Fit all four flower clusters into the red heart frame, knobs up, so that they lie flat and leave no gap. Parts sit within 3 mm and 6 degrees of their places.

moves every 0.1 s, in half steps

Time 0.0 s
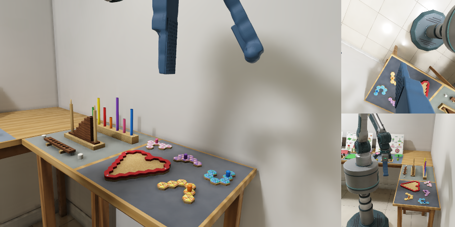C513 R500506324500600500409500541090e420390320

R496498498
R498502499
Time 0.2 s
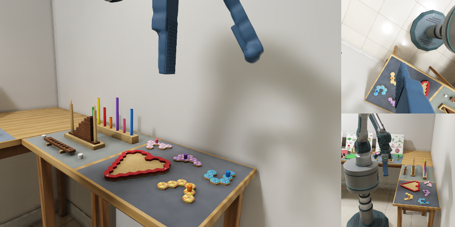C513 R500506324500600500409500541090e420390320

R498512499e502516501
R497528501e500534500
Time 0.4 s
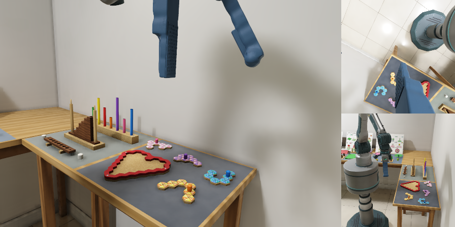C513 R500508324500600500409500541090e421391320

R496544500e500546500
R496552498e506548501
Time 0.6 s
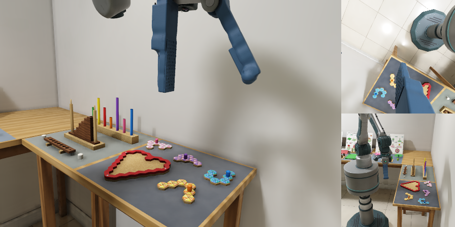C513 R500513325500600500409500541090e421396320

R496552498e507546499
R498546499e504544500
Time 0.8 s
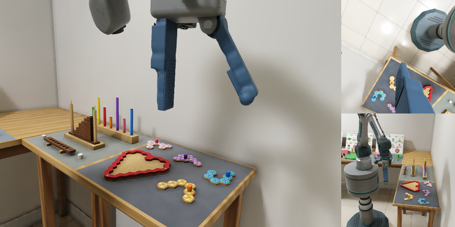C513 R500519324500600500409500541090e421400320

R498538499e500544500
R496542498e500546500
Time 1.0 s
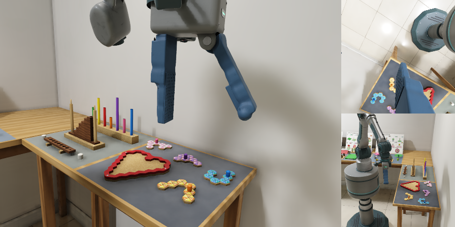C513 R500523324500600500409500541090e422405320

R496542498e500546500
R496542498e502546501
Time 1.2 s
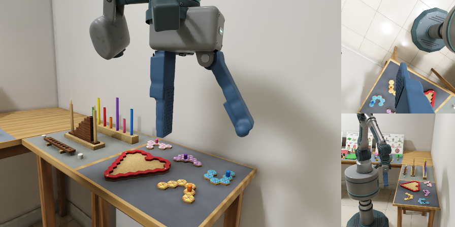C513 R500528324500600500409500541090e421410320

R498538499e500544500
R497530501e496542500
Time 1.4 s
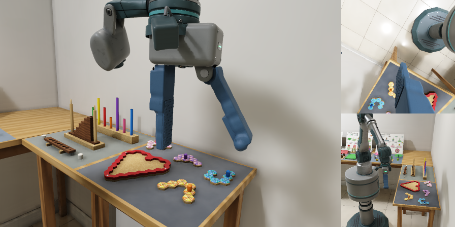C513 R500532324500600500409500541090e421414320

R497516501e496528500
hold
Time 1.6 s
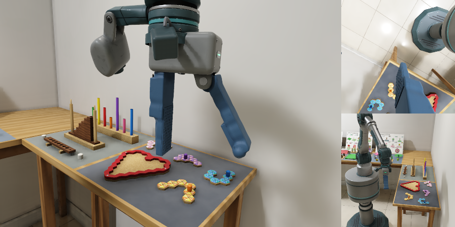C513 R500533325500600500409500541090e420418320

hold
hold
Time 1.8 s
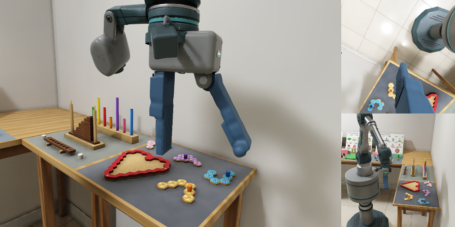C513 R500533325500600500409500541090e420418320

hold
R500504509500502500460
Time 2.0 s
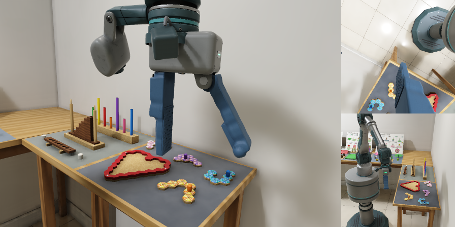C513 R500533325500600500409500541090e421418320

R503512520501504503460
R510528541502506505460
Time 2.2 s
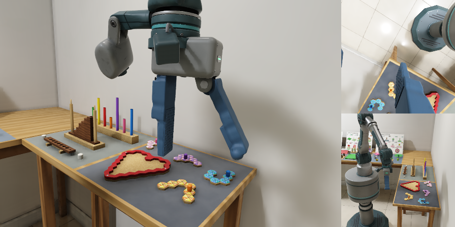C513 R501535327499600501410499543080e422418321

R513542561505510507460
R519556580507512508460
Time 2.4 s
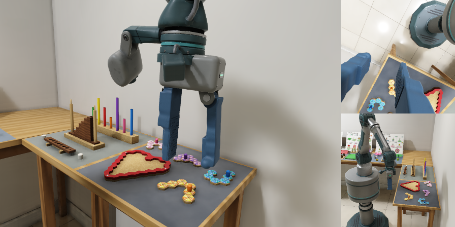C513 R502539332497600502411496545050e427420323

R522566588506514510468
R523580595506516510500
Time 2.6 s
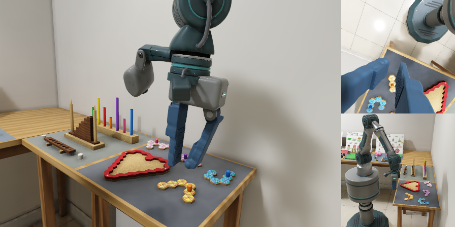C513 R505545341493600504413492549018e435424326

R523588595508516511500
R523584595509514509500
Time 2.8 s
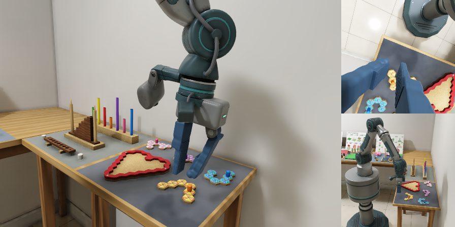C513 R508557354488599507418486555018e444429331

R523572593509514509500
R520556587510514507500
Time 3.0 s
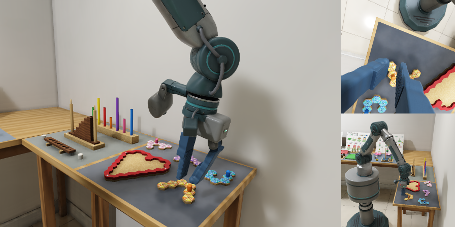C513 R510564364485598510421482558018e452435336

R517542575508512506500
R512526551507510504500
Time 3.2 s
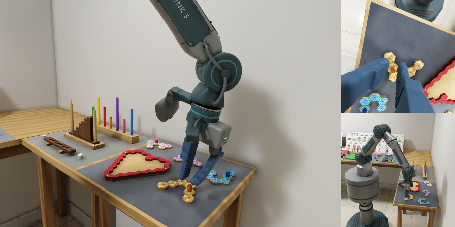C513 R512568371483598512424479561018e457440340

R507514533
R502504514
